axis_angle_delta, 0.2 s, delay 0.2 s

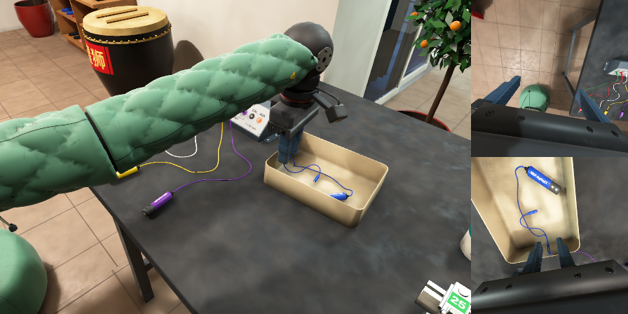R 852 -737 60, -1 0 -100, -96 -27 1, 28. L 853 -66 309, 0 0 -100, 0 -100 0, 110. Camera 463 -1072 455, 47 62 -63, 80 -60 1

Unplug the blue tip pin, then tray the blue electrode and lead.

right position: 0.1 0.0 0.0; rotation: -0.85 -0.52 0.01 0.4; gripper: 0.0
left position: 0.0 0.0 0.0; rotation: -0.81 -0.55 0.20 0.1
